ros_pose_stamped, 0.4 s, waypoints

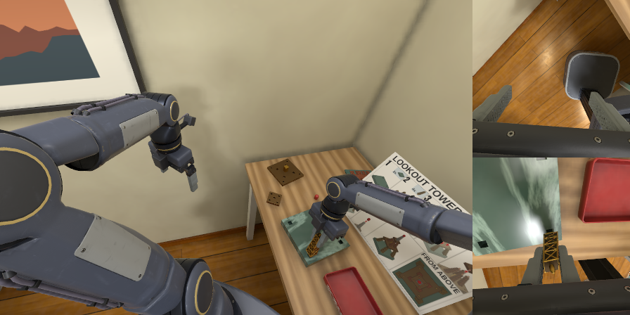R 438 6 117, -25 -3 -97, -55 -82 17, 20. L 263 410 328, 0 0 -100, 0 -100 0, 110. Base. Camera 39 48 801, 58 41 -71, 58 -82 0
right_pose: {position: {x: 0.4377, y: 0.0059, z: 0.1169}, orientation: {x: 0.946, y: -0.298, z: -0.117, w: 0.054}}
right_gripper: {position: 0.0199}
left_pose: {position: {x: 0.2627, y: 0.4098, z: 0.3285}, orientation: {x: 1.000, y: 0.000, z: -0.001, w: 0.001}}
left_gripper: {position: 0.1100}
base: {forward: 0.0000, left: 0.0000, turn_left: 0.000}

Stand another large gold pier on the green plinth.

right_pose: {position: {x: 0.4373, y: 0.0047, z: 0.1149}, orientation: {x: 0.946, y: -0.298, z: -0.117, w: 0.054}}
right_gripper: {position: 0.0000}
left_pose: {position: {x: 0.2628, y: 0.4099, z: 0.3284}, orientation: {x: 1.000, y: 0.000, z: 0.000, w: 0.000}}
base: {forward: 0.0003, left: 0.0000, turn_left: 0.001}
